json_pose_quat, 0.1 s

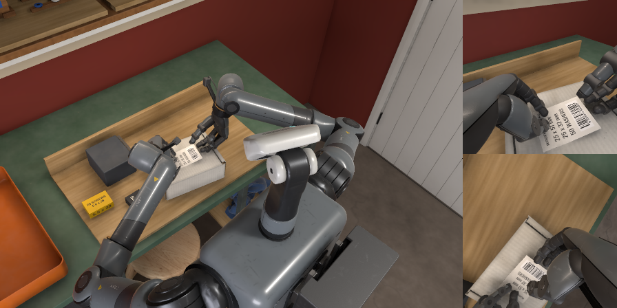R 505 -238 131, 24 78 -58, -18 -55 -82, 34, tips 17 23 124, 26 70 125, 6 77 125, -13 40 66. L 538 -157 104, -20 -48 -85, -95 30 6, 0, tips 17 -36 123, 24 -56 124, 6 -44 75, -13 -40 67. Base. Camera -158 414 1167, 41 -51 -76, -73 -68 6
{"right": {"position": [0.505, -0.238, 0.131], "rotation": [0.455, -0.878, 0.135, -0.065], "gripper": 0.034, "thumb": [0.017, 0.023, 0.124], "index": [0.026, 0.070, 0.125], "middle": [0.006, 0.077, 0.125], "ring": [-0.013, 0.040, 0.066]}, "left": {"position": [0.538, -0.157, 0.104], "rotation": [0.234, 0.574, -0.773, 0.137], "gripper": 0.000, "thumb": [0.017, -0.036, 0.123], "index": [0.024, -0.056, 0.124], "middle": [0.006, -0.044, 0.075], "ring": [-0.013, -0.040, 0.067]}, "base": [0.000, 0.000, 0.000]}

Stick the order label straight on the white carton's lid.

{"right": {"position": [0.500, -0.258, 0.143], "gripper": 0.033, "middle": [0.006, 0.076, 0.124], "ring": [-0.013, 0.040, 0.067]}, "left": {"position": [0.538, -0.157, 0.097], "rotation": [0.233, 0.575, -0.773, 0.135], "gripper": 0.001, "thumb": [0.014, -0.033, 0.125], "index": [0.024, -0.056, 0.125]}}
